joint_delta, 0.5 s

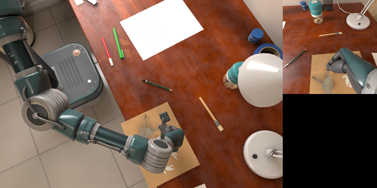R joints -13 61 32 55 86 -78 -11, 334 -630 805, -8 56 -82, 85 -39 -35, 0, tips 11 39 126, 17 48 125, 6 44 70, -10 41 62, -21 39 57. Torso joints 684. Camera 214 -717 1650, 11 26 -96, 90 -44 -1

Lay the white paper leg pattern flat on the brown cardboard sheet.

R514469513492506542452500t504511497i501496498m500500501r500500500l500500500
